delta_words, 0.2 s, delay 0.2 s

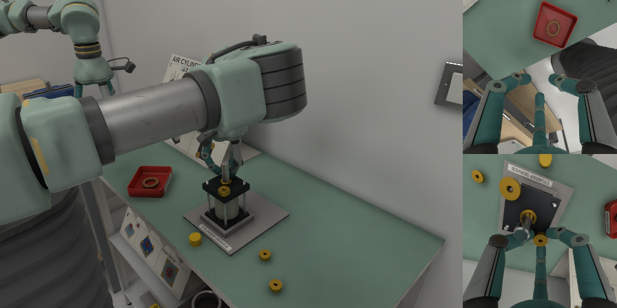R -21 433 680, 0 100 -1, -51 0 86, 25, tips 0 -19 147, 19 9 147, -17 12 147. L -347 347 823, 0 100 -1, 70 0 -71, 34, tips 0 25 146, 21 -13 147, -22 -13 147. Base. Camera 566, -1 50 86, 100 3 0

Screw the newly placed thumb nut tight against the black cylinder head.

R left 1 ccw 54 open 6t500497500i501502500m496501500 L right 0t500500501i500500500m500500500 B500500500
